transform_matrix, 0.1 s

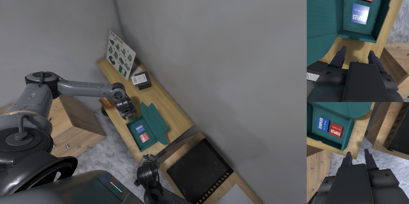R 167 23 152, 22 8 -97, 15 -99 -5, 40. L 310 300 120, 1 0 -100, -91 41 0, 70. Base. Head 35 68. Camera 207 33 941, 31 22 -93, 57 -82 0
right matrix: 0.965 0.148 0.216 0.167 0.134 -0.988 0.079 0.023 0.225 -0.047 -0.973 0.152; gripper: 0.040
left matrix: -0.409 -0.912 0.006 0.310 -0.913 0.409 0.002 0.300 -0.004 -0.004 -1.000 0.120; gripper: 0.070
base: 0.000 0.000 0.000
head: 0.608 1.185

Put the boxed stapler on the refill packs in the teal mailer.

right matrix: 0.965 0.148 0.216 0.167 0.134 -0.988 0.078 0.023 0.225 -0.046 -0.973 0.152
left matrix: -0.405 -0.914 0.006 0.326 -0.914 0.405 0.002 0.350 -0.004 -0.005 -1.000 0.122
head: 0.606 1.185
